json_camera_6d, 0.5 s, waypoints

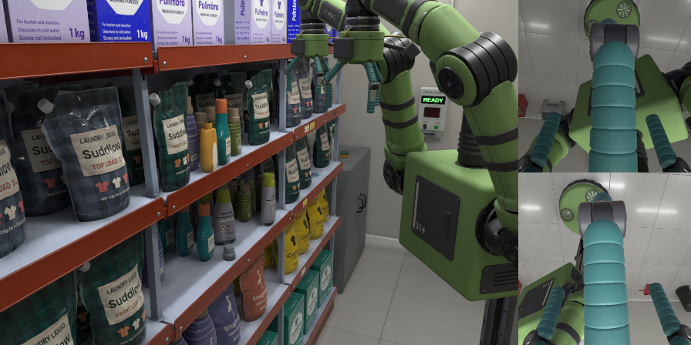R 135 -210 1215, 1 96 28, -21 -27 94, 102. L 193 -124 909, 0 96 28, -20 -27 94, 102. Camera 710, 0 -96 -27
{"right": {"position": [0.135, -0.210, 1.215], "rotation": [-0.978, 0.062, -0.197, -0.206, -0.270, 0.940], "gripper": 0.102}, "left": {"position": [0.193, -0.124, 0.909], "rotation": [-0.979, 0.060, -0.195, -0.204, -0.269, 0.941], "gripper": 0.102}}

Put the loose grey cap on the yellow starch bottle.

{"right": {"position": [0.102, -0.118, 1.287], "rotation": [-0.797, 0.284, -0.533, -0.604, -0.381, 0.700], "gripper": 0.102}, "left": {"position": [0.193, -0.124, 0.910], "rotation": [-0.979, 0.059, -0.195, -0.204, -0.269, 0.941], "gripper": 0.102}}
